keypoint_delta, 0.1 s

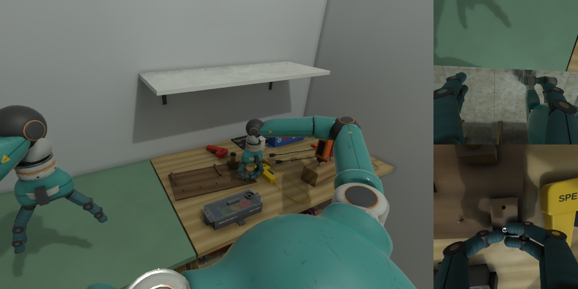R 149 597 803, -1 100 1, 94 1 34, 1, tips 0 -11 129, 12 9 130, -12 5 129. L -318 396 347, 0 100 0, 89 0 46, 126, tips 0 75 145, 12 -74 147, -12 -74 147. Base. Camera 617, 1 48 88, 100 -2 0

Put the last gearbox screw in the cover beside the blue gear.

R500495500504500502496500498t500504498i500497499m500499500 L500500501 B500500500
